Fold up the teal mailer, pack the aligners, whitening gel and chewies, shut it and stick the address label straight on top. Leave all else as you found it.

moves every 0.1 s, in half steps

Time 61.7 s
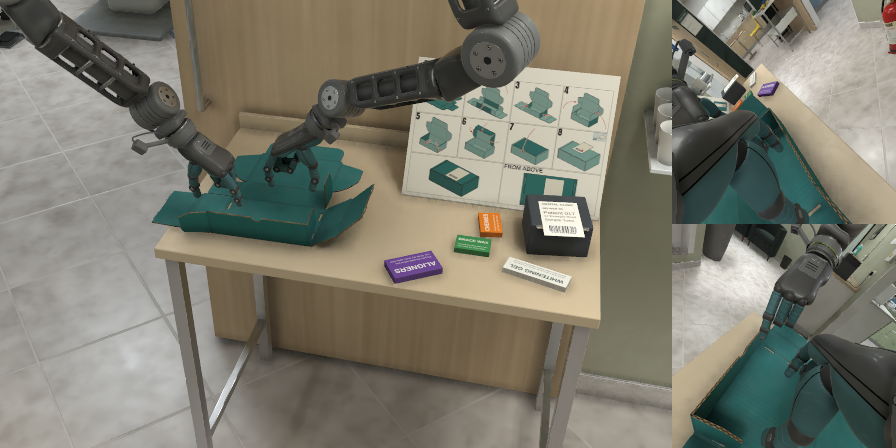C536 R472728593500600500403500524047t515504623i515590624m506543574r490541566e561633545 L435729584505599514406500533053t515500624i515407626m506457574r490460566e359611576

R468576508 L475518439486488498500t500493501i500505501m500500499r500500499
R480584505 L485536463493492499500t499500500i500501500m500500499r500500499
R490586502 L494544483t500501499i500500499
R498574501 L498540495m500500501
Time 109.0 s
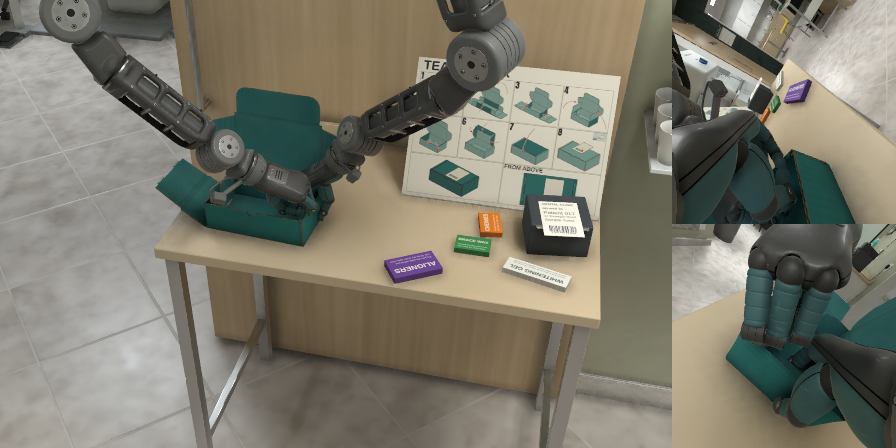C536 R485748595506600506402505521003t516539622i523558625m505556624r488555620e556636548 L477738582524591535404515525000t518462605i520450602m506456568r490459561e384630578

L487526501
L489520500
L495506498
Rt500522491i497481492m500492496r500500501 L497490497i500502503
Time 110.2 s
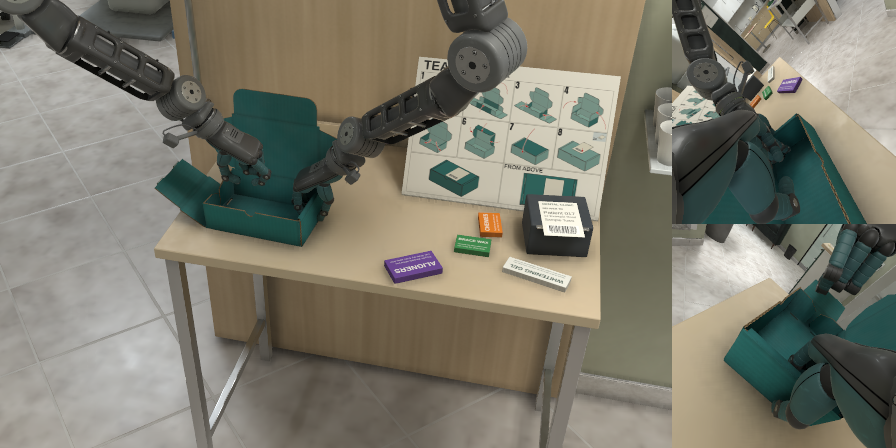C536 R484747594504600506403502524010t516535623i523561625m505559624r488558620e556636546 L448725593506599516403502526014t517473607i517433608m506456573r490460566e364615575

R500480500499504503500t499489501i500510500m500509501r500510501 L383486553483500510500t499506500i499495500m500500502e412466588
R500466500i498506500m500507501r499508501 L384488550484500507500t499505500i499495500e411462610
R499450498t499496501r499504501 L384490550483500506500t499505500i499495500e419456631
R499442503502502499500t500495500i498503500m500505500r499506500 L389490550484500503500t499504500i499495500e432450645
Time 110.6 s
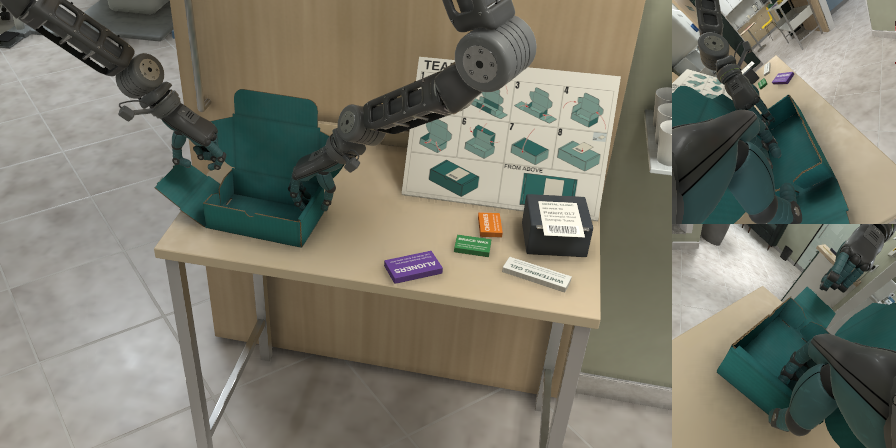C536 R484738594503600506403502526029t515525624i522569625m504568625r487568622e559634542 L423722603501600504403500526023t516480607i516426608m506456574r490460566e346606597

R496452500500506500500t500496500r500505500 L409494541490500502500t499505500i499495500e454454632
R490470498498510501500 L427498533e474464602
R490478498498512501500 L439500525498500501500i500498500e484470562
R487480499501516502500t500496500i500504500m500504500r500504500 L439502525496500502500t500503501i500498501e487472515
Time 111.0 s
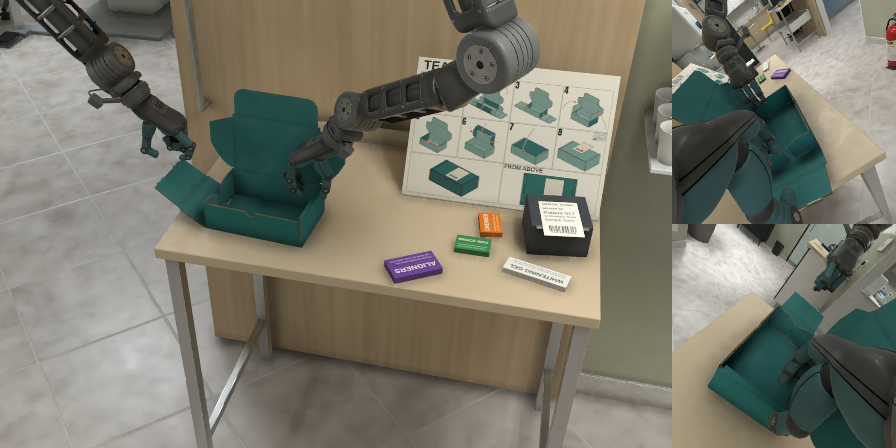C536 R483731594503600505406502533036t515522624i521572625m504572625r488573621e558632535 L408722610500600501404500526029t516484607i516422608m506456574r490460566e339598618

R473486499499528503500 L434510530497500497500e493484459
R461494496497544503500 L427520533499500492500t500502501e500496428
R449498494497554503500t500497500i500503500m500503500r500503500 L419534534502500486500t499501502i499499502e513518422
R445502494497562503500i500502500 L420556536503498477500e534552430
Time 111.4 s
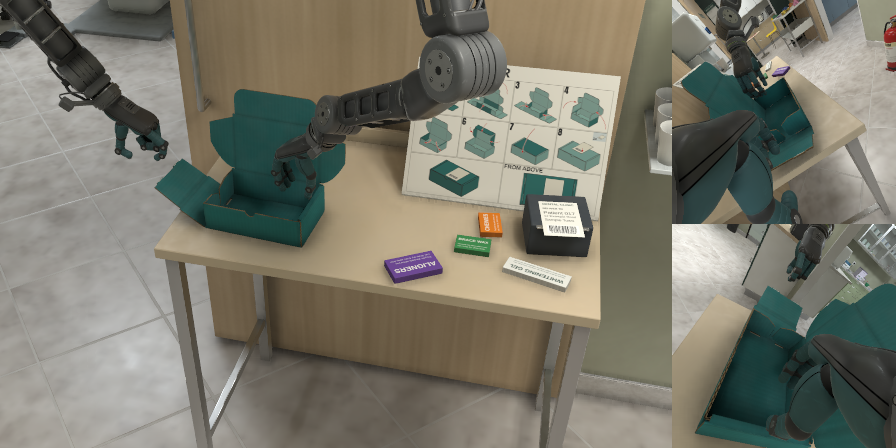C536 R474730593502600502421500561045t515517624i521577625m504577625r487577621e543630523 L392727617508600500404507526033t515486609i515420610m506456574r490460566e339597607

R449506494495560504500 L434564530501498473500t500501501e548574452
R462506493497546503500 L455552522503500477500e546568481
R479504498498528501500 L476534515502500486500
R490502498500512500500 L490518507
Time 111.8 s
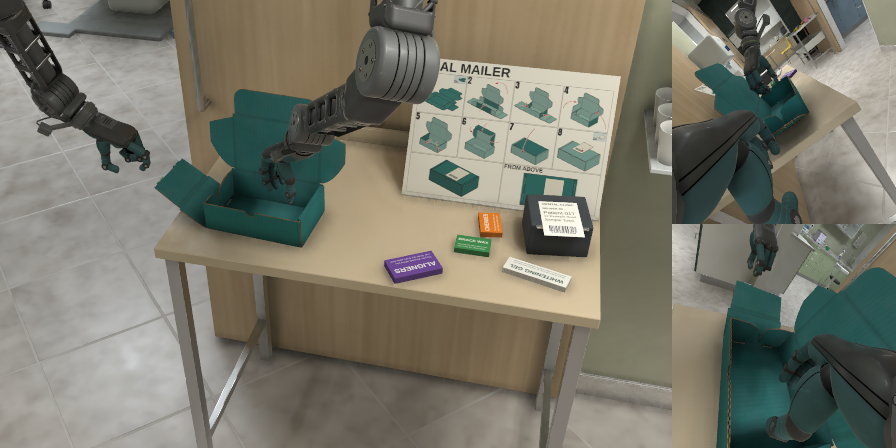C536 R467730592500600500442500582046t515516624i521578625m504578625r487578621e518625513 L384736621522597501406521525034t515487609i515420611m506456574r490460566e348610601

L497506499
R500500500
hold
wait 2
R499500503
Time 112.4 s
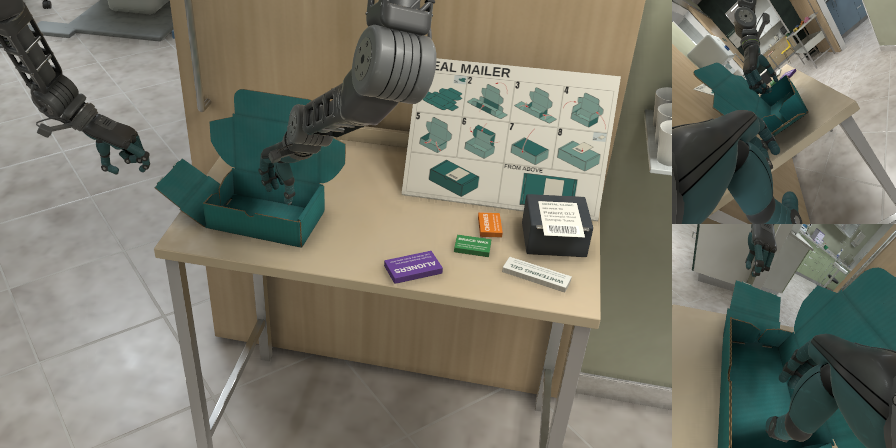C536 R467730592500600500442500582046t515516624i521578625m504578625r487578621e517625512 L384736621522598501406521525034t515487609i515420611m506456574r490460566e348611601

L501502497
R499500503
hold
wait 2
Lt500501503i500497504m500500503r500500501
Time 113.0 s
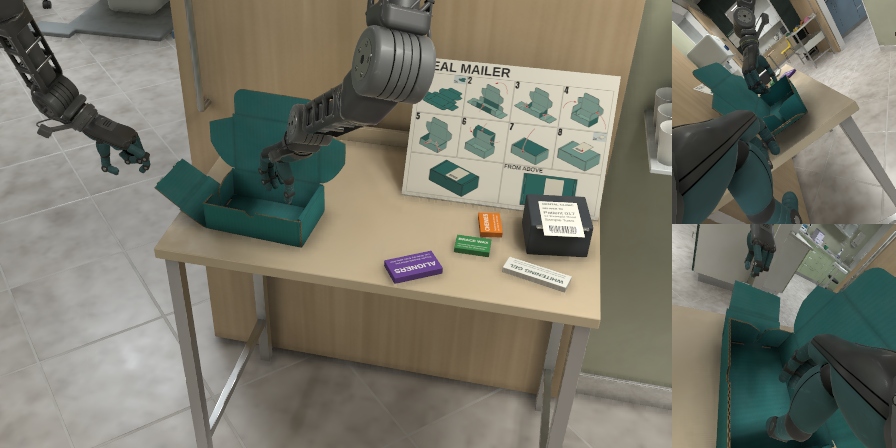C536 R467730592500600500442500582046t515516624i521578625m504578625r487578621e516625513 L384737621522598501406521525034t515487609i515420611m506456574r490460566e348611601

Lt501507510i501489511m499499518r500502512
Lt501516513i502481513m498480540r499492536
Lt498521510i504480508m498446545r497458553
Lt500516504i505490503m499447530r498440542
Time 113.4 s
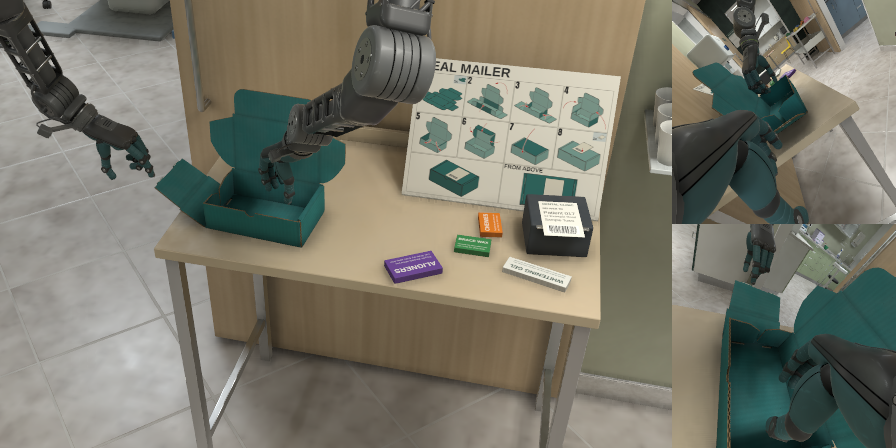C536 R467730592500600500442500582046t515516624i521578625m504578625r487578621e516625513 L385737621522598501406521525070t516503623i517399624m504436616r489451605e348611601

Lt500509500i504497501m500464509r499446517
Lt500504499i502498500m500482500r500471500
Lr500487498
Lm500494500
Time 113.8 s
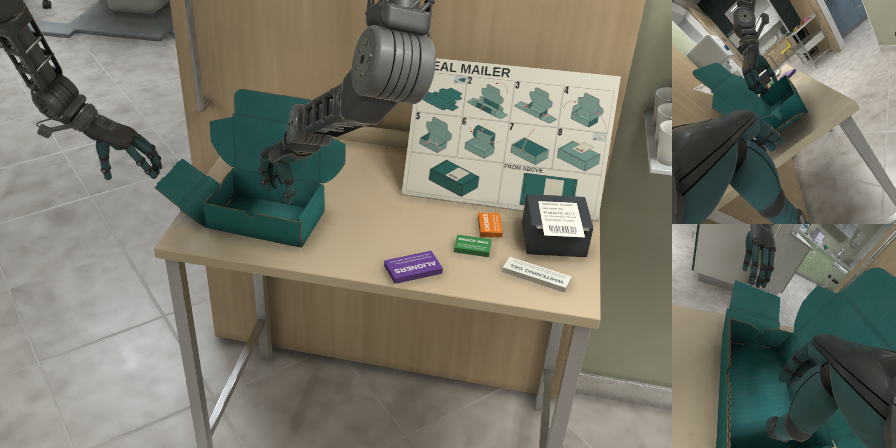C536 R467730592500600500442500582046t515516624i521578625m504578625r487578621e516625513 L385737621522598501406521525096t515512623i521395624m504396625r488396622e348611601

hold
Rt500498501i499502501m500498499
Rt500491502i498510502m500486492r500492498
Rt500481501i496518501m500474477r501471483
Rt501477498i496520498m501471460r502464463
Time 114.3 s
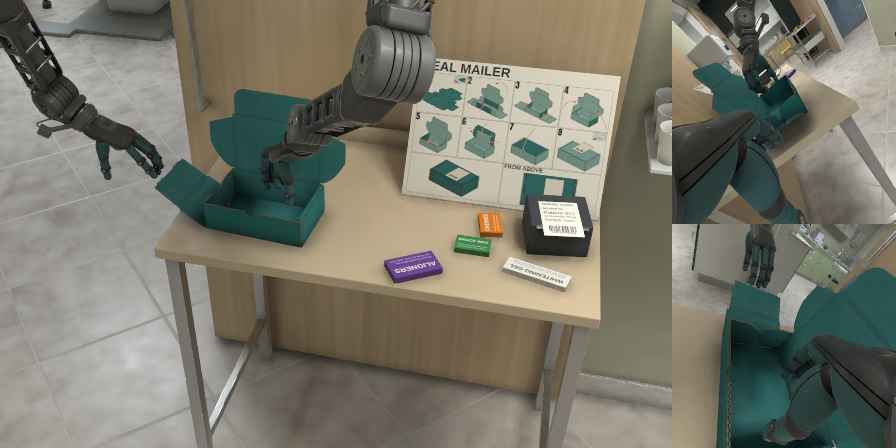C536 R467730592500600500442500582054t515507626i519589627m504562615r488566617e516625513 L385737621522598501406521525096t515512623i521394624m504394625r488393622e348611601

Rt500481497i496517496m502482459r502475455
Rt500489498i498510497m501493478r502490467
Rm500498493
Rm500500497r500499493
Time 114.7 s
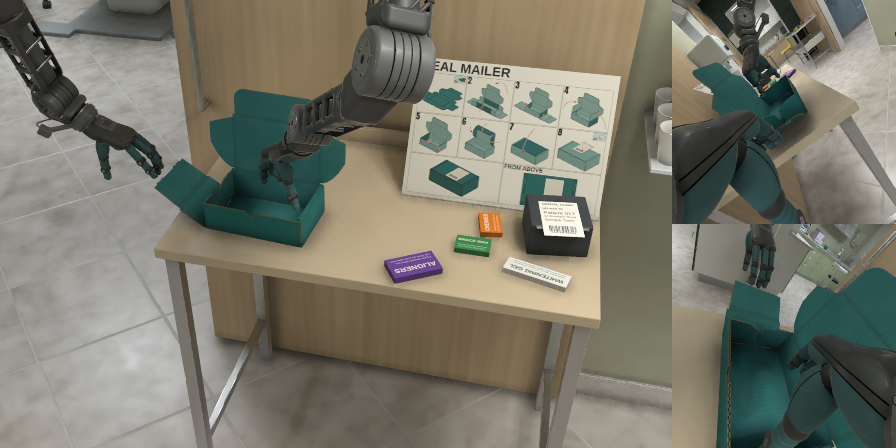C536 R467730592500600500442500582071t515488623i515605624m506543578r490540571e516625513 L385737621522598501406521525096t515512623i521394624m504394625r488393622e348611601

Rr500501495
hold
hold
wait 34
R501506502500502500500t500504501i500496501 L500500504500502500500t500498501i500502501m500503500r500503500
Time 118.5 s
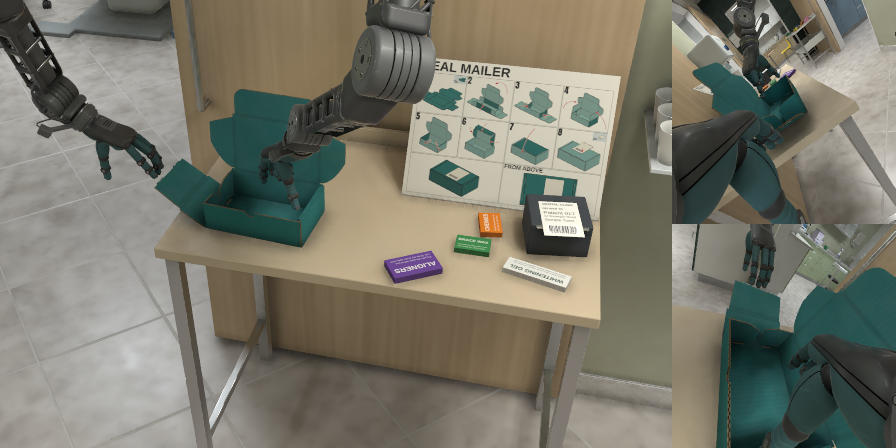C536 R467730592500600500442500582072t515488623i515606624m506544575r490541566e516625513 L385737621522598501406521525096t515512623i521394624m504394625r488393622e348611601

R501514502t500509502i500491502 L502500510t500495502i500505502m500505500r500505500
R501524506500504500500t500511503i500488503m500500499 L503500516500504500500
R501530506500506500500t500506501i500493501 L505502520500506500500t500491502i500504501m500499500r500504499
R501536506500506500500i500496500 L504502524500508500500t500496500i500502500m500504500
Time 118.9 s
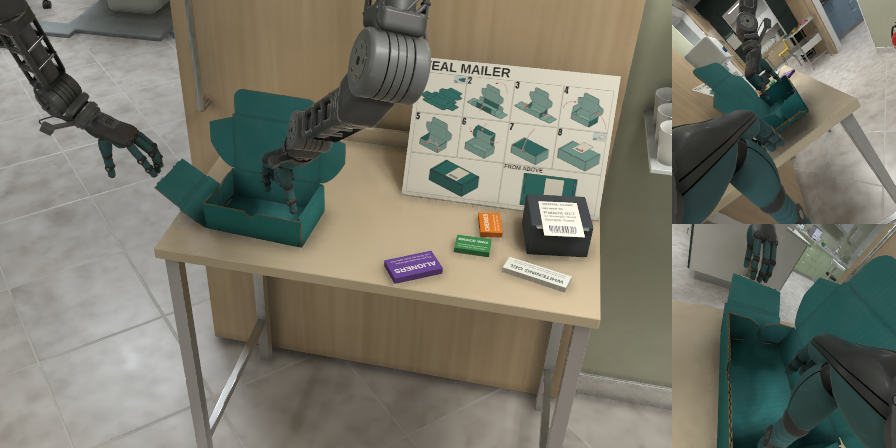C536 R467735593500600500445500583057t515498626i515594626m506544574r490541566e515627515 L385737624522598501406521528093t515506625i521399626m504398625r488399622e348612603

R501538508500506500500t500505499 L507502525500508500500t500494501i500502500m500502500
R501540508500506500500t500506498i500497499 L512502521499508498500t500488502i500506502m500506500
R500540509500506500500t500502499i500496498m500500501 L518502511498506496500t500498500i500501500m500501500
R501538506500506500500t500502499 L530500499497502493500t500505499i500499499
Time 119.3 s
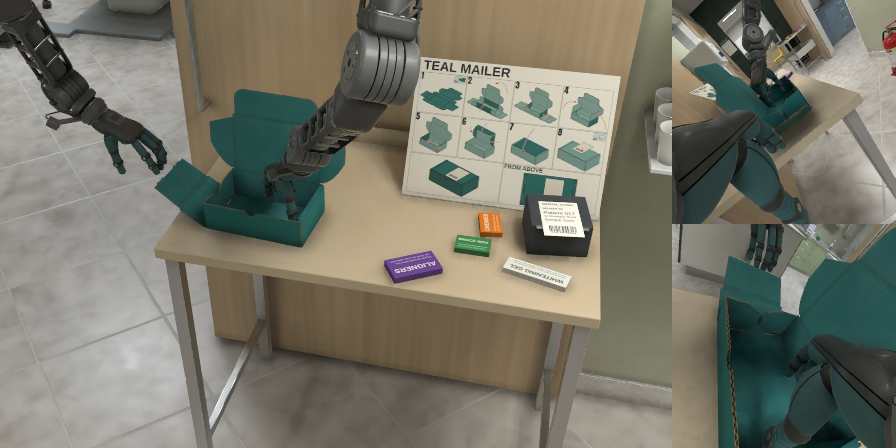C536 R467743595500600500448500586049t515503624i515590625m506544574r490541566e512630521 L387737628523597499408522533078t515496626i521404627m504402625r488400621e349614607

R500536504 L542498490496500491500t500506498i500499499m500502500r500503500
R500532500 L550498484497500488500t500502500i500498500m500501500
R501528502t499500500 L551496481496502486500t500491501i500503501m500504500r500505500
R500520500 L556496479494500487500t500497500i500503500m500504500r500504500e512514497
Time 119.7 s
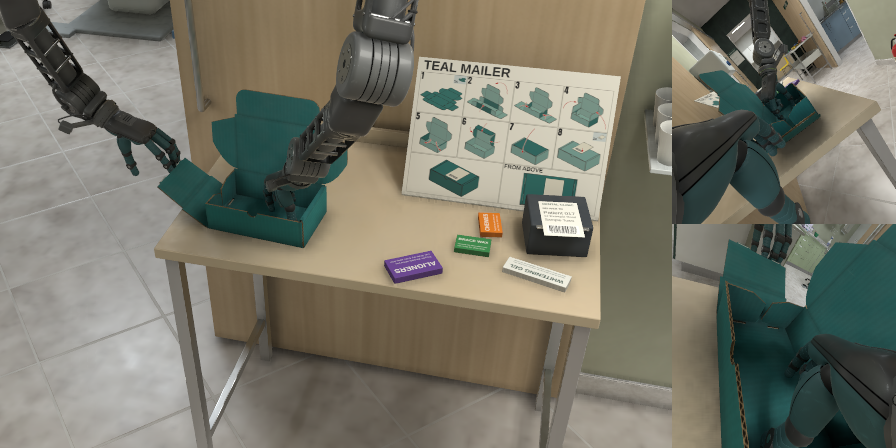C536 R466749596500600500450500587050t514501624i515589624m506544575r490541566e510632525 L396736625531595496411530533079t515500625i521404627m504408625r488404621e352616606

R505524496t500503500i500501501 L567498474494500487500t500500499i500507499m500502500r500506500
Rt501506500 L574498469493500485500t500502499
Rt502507500i501503501 L577498465493502484500t500499499i501498498m500498501r500503501
R509524487499500498500t503508500i502504501 L575500466493502485500t500497500i501500500
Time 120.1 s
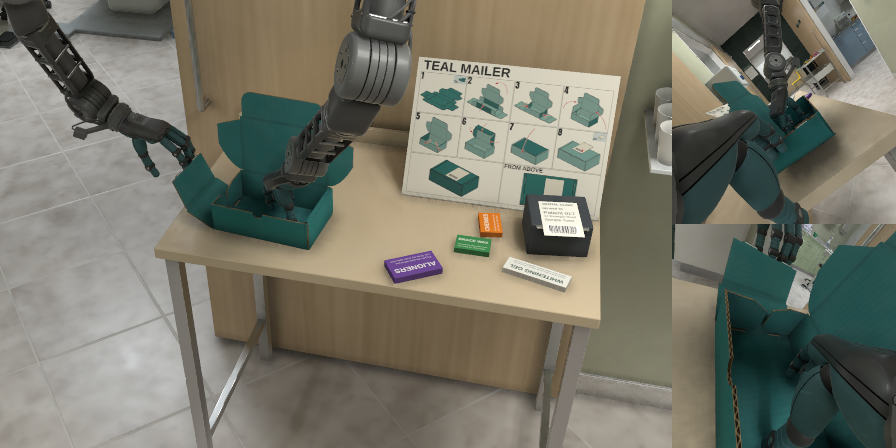C536 R466749597500600500450500587051t513501624i514590624m506544575r490541566e510633526 L409734621543590492415543531071t515499625i521411626m504414625r488412621e355620604

Rt502507500 L556492479494500487500t500491500i500504500m500503501r500505500
Rt501506499 L547490483493500485500t500495500i500506500
Ri501499501 L549494482495500485500t500491500m500505500r500505500
Rt501506499i501498501 L544498485496502486500t500496500i500505500m500504500r500504500e521518502
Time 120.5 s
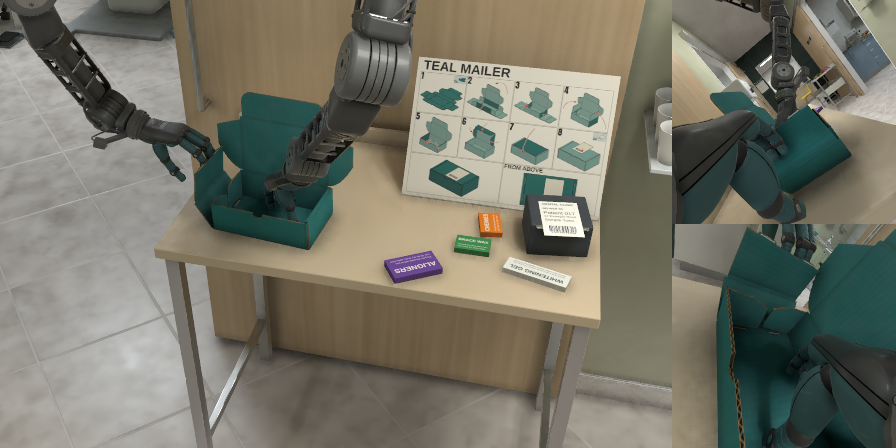C536 R467749596500600500450500587050t514504623i515593624m506544575r490541566e510632525 L421733616552584489420553529059t515491625i521416625m504417625r488417622e360624602

Ri501496501 L540500486495502489500t500496500i500505500m500505500r500505500e521518504
Ri501495501 L537502490496500491500t500496500i500505500m500504500r500504500e523518503
Ri501494501 L536506488497500493500i500504500m500504500r500504500
Rt501505500i501493501 L530506489499500498500t500496500i500503500
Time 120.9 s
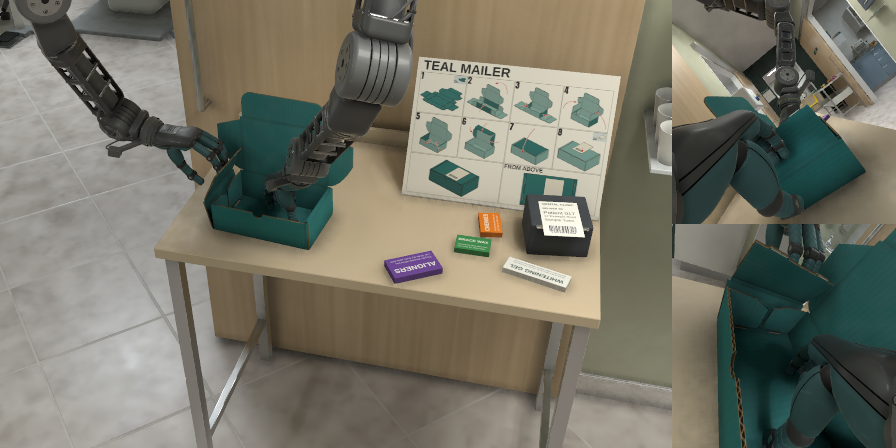C536 R467749596500600500450500587050t514504623i515593624m506544575r490541566e510632525 L429733613558580486425560528048t515486625i521423625m504423625r488422622e365628603

Rt500506500 L530508489502500504500t500496500i500502500m500502500r500502500
Rt499506500i501492501 L526508490506500513500t500495500i500503500m500502500
L525508493507500521500t501489498i500507499m500504499r500502500
Ri501492501 L523510492511500528500t501483497i500510499m500506499
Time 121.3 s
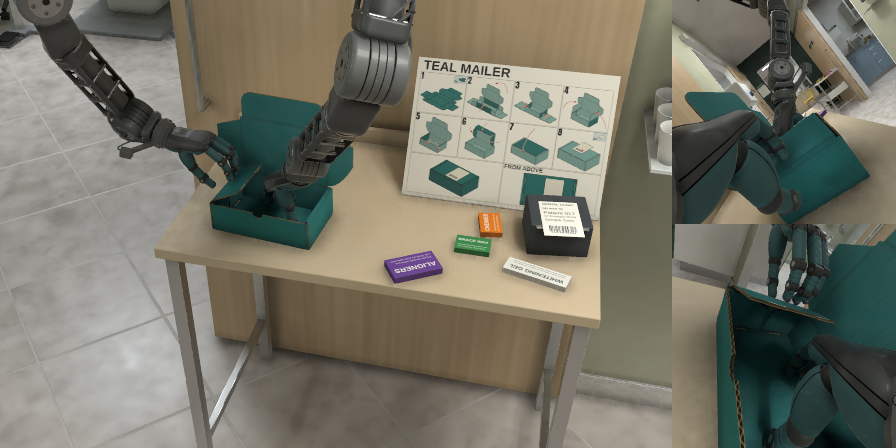C536 R466749596500600500450500587050t513503623i514592624m506544575r490541566e510632525 L435734611552584488421553529038t515479624i521427625m504426625r488424622e365627601

Ri502492501 L521514493514502535500t500489498i500508499r500502500
R504522494t500508500i502491501 L515516495516502541500t499506501i500497501m500499501
R504516494t500506498i501493497 L512518497517500543500t499509502i500495501m500498501r500502500e473484528
R504506494t502506500i501493501m500500499 L507518497515500539500
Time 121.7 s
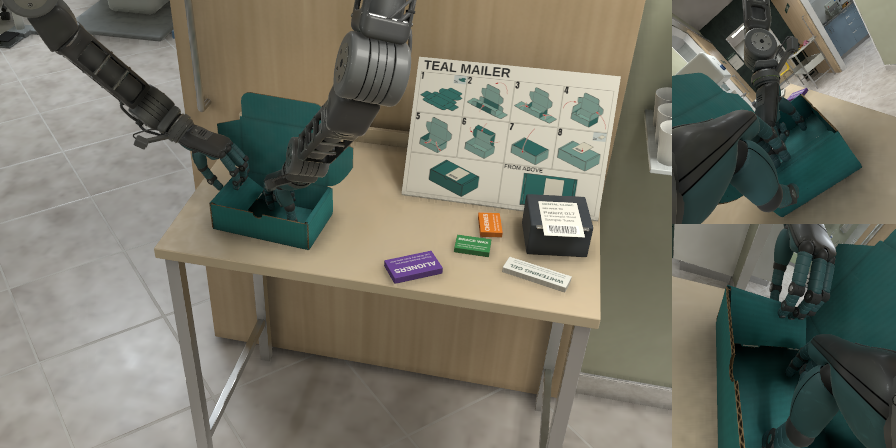C536 R467749596500600500451500587049t513503623i515591624m506544575r490541566e509632525 L438738610527596496410527534033t515476624i521428625m504427625r488427622e360624602

R504494494t502511501i501488501m500500497r500500498 L504516500514500535500t500500501i500498500r500502500
R501476497t503520500i502480499r500500497 L500518500512500532500t500496500i500502500m500502500r500505500
R499462498t503530495i503471493m500500497r500500497 L503518501512500526500t501493499i500505500
R498454501t502521496i502481495m501500497r500500497 L504518498510500522500
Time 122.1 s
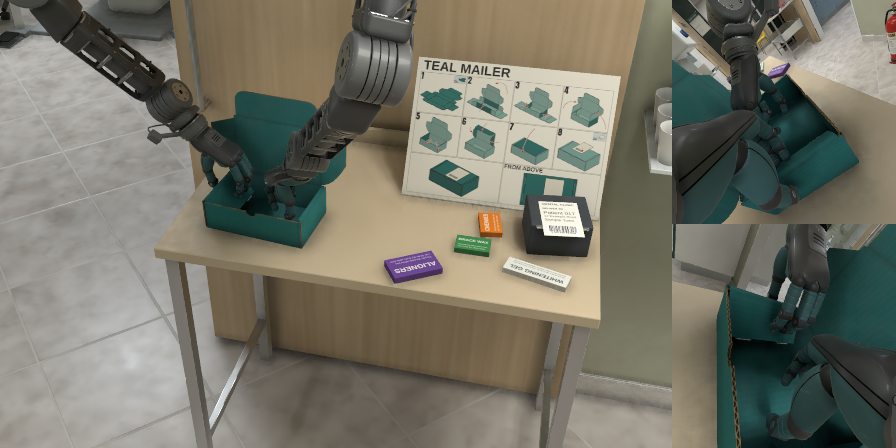C536 R467745596500600500450500587016t516525623i517567622m506544572r490541563e510630521 L438741610506600505407503536032t515475624i521428625m504428625r488431622e359624610

R499450498t499482498i498516494m500499503r500500503 L502520499508500518500t500494498i500504499m500503499r500503500
R498448496502494499500t499480493i498516489 L498522501507500515500t500492498i500504499m500503499
R490454493506484495500t499486486 L495522502503500512500t500491498
R481466491513474490500t500501487i500498493r500500501 L496520502i500503500m500502500
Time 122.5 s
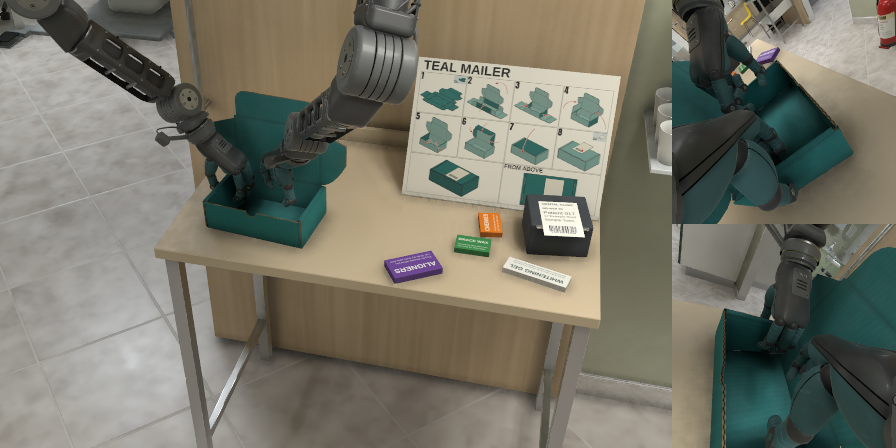C536 R466734595502600502446499584029t516515614i516575610m506543574r490541566e511626515 L437745610495599510407492536025t515471623i521432624m504431624r488434622e363626603

R468478484520462486500t500505493i500500498 L496516500502502504500t501492499i500503500r500501500
R461486482523452483500t501509497i501494499 L496512500t501492499i500504500m500502500r500502500
R460492479525446482500t501506499 L496510500500502500500t501491498i500506499m500503500r500503499
R455494483526450484500t501510499i501490500 L492508501497502499500t501489497i500507499m500504500
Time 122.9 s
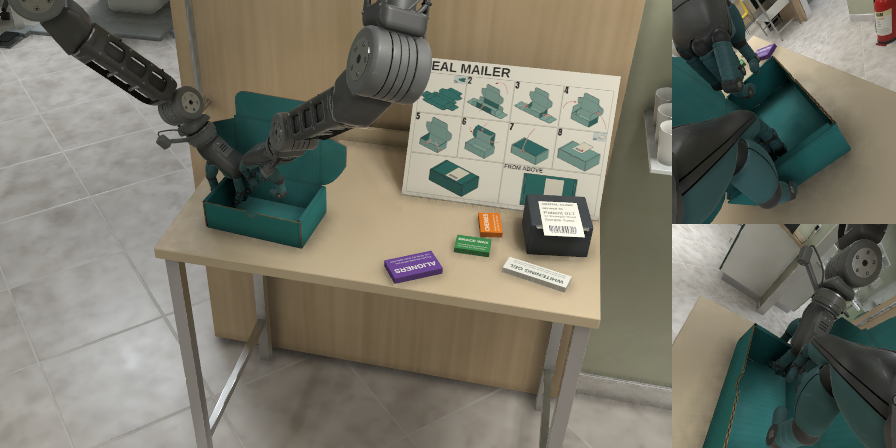C536 R459730592510598520422495562019t517523606i517570607m506543574r490540566e516626514 L437746611494599510407491536022t515470624i521433625m504433624r488435621e364627603

R450498487523458487500i501495500 L492510501t501487496i499508498
R441500500518468492500i501489500 L490510502t501486496i499508498m501504499
R434504510513478499500t500505500i500495500 L490510502500502500500t502485496i500509498
R429508517511488504500t500499500i500495500 L490510502499502498500t502484495m501505498
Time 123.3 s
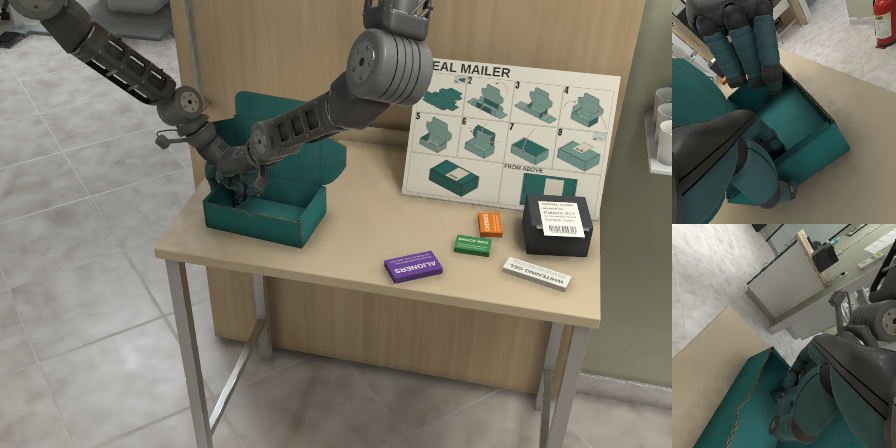C536 R447730592509593536409494540006t517531606i518561608m506543574r490540566e515629518 L437746611496599509407493537021t515469623i521434625m504433625r488435621e363627605

R429508519510492507500t500499500i500495500 Lt502483495i500510498
R437506515507494506500t500501500 L489512500
R456506513506494504500t500503500i501495500 Lt501482494i499512497m500506498r500503499
R470504507t500504500i501495499 Lt502481493i499513496m500507498
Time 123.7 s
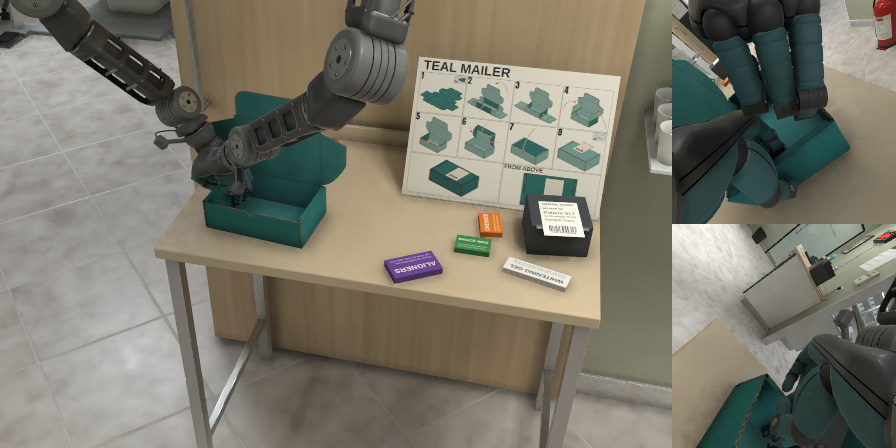C536 R434731596504591542407488535002t517532606i518556608m506543574r490540566e507631524 L437746611497600509407494537020t515468623i521433625m504433624r488435621e363627607

R488502503t500504500i501495499
Rt500504500 L490510502t502479493i500514496
Rt500504500i500498500 Lt502478492m500507498
Rt500503500
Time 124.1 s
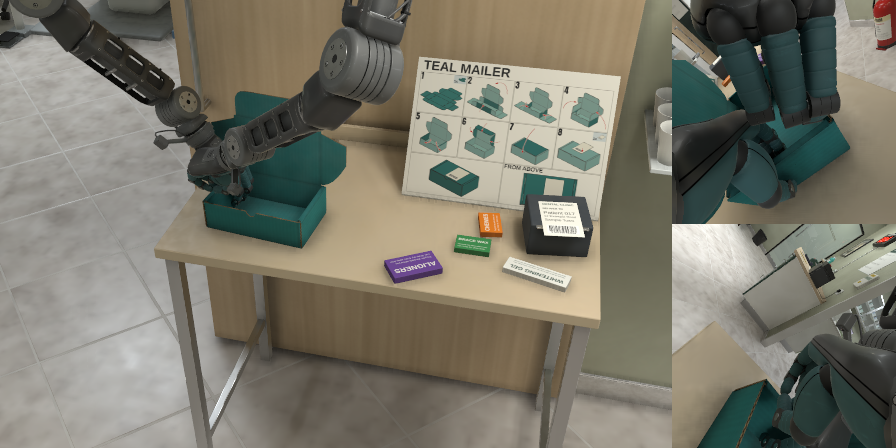C536 R433732596504591542407488534000t517537606i519552608m506543574r490540566e506631524 L437746611497600509407494538020t515468623i521434625m504433624r488435621e362627607

Rt500504500 Lt502476491i499515495m500508497r500503499
Rt500504500
Lt503475490i499516495m500509497r500504499
Rt501503498i501495498m500501498r500500498 Lt503474489i499517495
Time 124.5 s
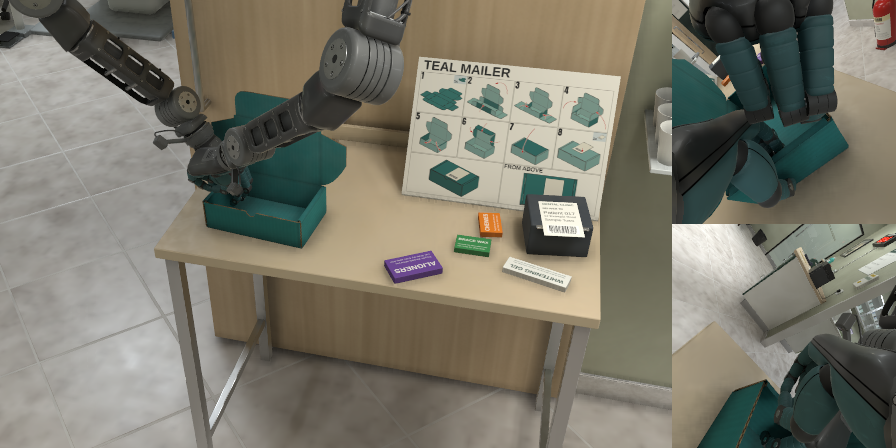C536 R433732596504591542407488534000t517540607i519552608m506543574r490540566e506631524 L436747611497600509408494538015t515465622i521435624m504435624r487436620e362627607

Rt501502498i501496498m500500497r500500497 Lm501508497
Rm500500497r500500497 L497508499t503475490i500516495m501508498r501503500
Rm500500497r500500497
Rm500500497r500501498 Li500514495m500507498r500501500
